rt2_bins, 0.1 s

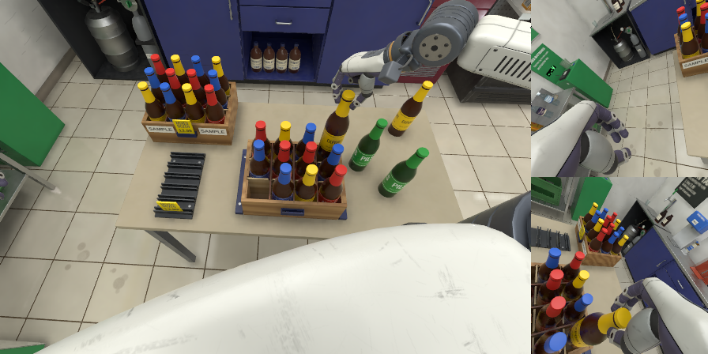R 462 -359 327, 0 0 -100, 92 40 0, 21, tips 15 29 124, 25 64 125, 7 64 125, -10 42 56, -22 42 51. L 501 399 313, 0 0 -100, -98 -18 0, 13, tips 15 -33 125, 24 -61 126, 7 -61 126, -10 -40 66, -21 -39 59. Base. Head -20 61. Camera 113 -24 746, 46 -17 -87, -35 -94 0

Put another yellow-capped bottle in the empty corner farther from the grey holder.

0 128 128 128 128 128 128 240 128 128 128 128 128 128 128 128 128 128 128 128 128 128 128 128 128 128 128 128 128 220 128 128 128 128 128 128 128 128 128 128 128 128 128 128 128 128 128 128 128 128
